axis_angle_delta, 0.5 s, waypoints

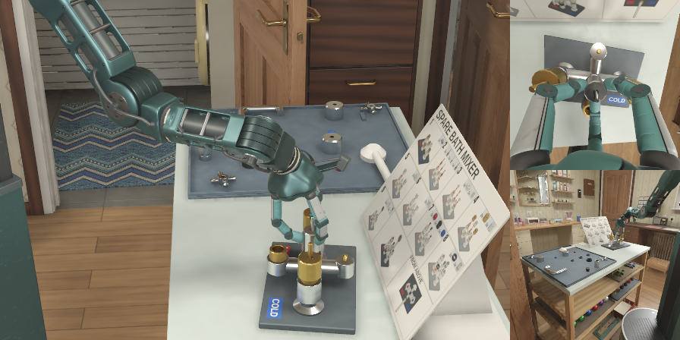R 275 -499 123, 14 -22 -96, -96 -29 -7, 28, tips 0 -23 152, 20 12 153, -17 10 150. Base. Camera -717 -1300 956, 64 60 -48, 68 -73 -1

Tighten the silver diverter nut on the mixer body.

position: 0.3 -0.2 0.1; rotation: 0.14 -0.24 -0.96 45.5; gripper: 1.3; thumb: 0.0 2.6 -1.4; index: -3.7 -1.9 -2.7; middle: 2.8 -1.6 -1.8
base: 0.0 0.0 0.0
